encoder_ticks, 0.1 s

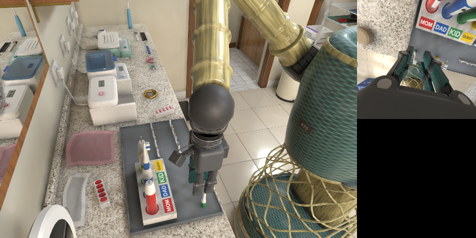R joints 134 8 56 100 -47 -64 73, 650 132 926, 1 0 -100, -9 -100 0, 26. Torso joints 447. Camera 826 460 1428, -25 -73 -63, -95 32 1
3577,2144,2686,3190,1515,1316,2881,26,447

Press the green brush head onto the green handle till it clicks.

3573,2140,2678,3200,1511,1332,2887,26,447
